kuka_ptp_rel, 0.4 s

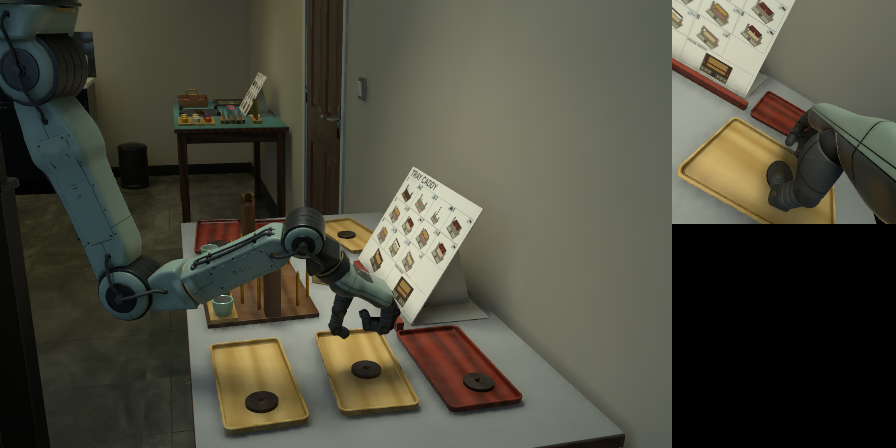R joints 4 13 105 18 -85 -14, 632 47 75, -4 12 -99, 96 28 0, 33, tips 20 20 138, 21 91 137, 8 53 89, -13 48 79. Torso joints 645. Base. Camera 652 -1051 648, -7 95 -31, 100 8 2

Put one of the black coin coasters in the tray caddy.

PTP_REL {A1 2.27, A2 0.47, A3 -4.16, A4 1.15, A5 2.61, A6 -2.82}
GRIP(35.5)
SET_thumb({thumb_x -0.1, thumb_y -5.6, thumb_z -2.3})
SET_index({index_x 0.0, index_y 5.8, index_z 0.3})
SET_middle({middle_x 0.0, middle_y 0.0, middle_z 3.9})
SET_ring({ring_x 0.0, ring_y -0.4, ring_z 3.4})
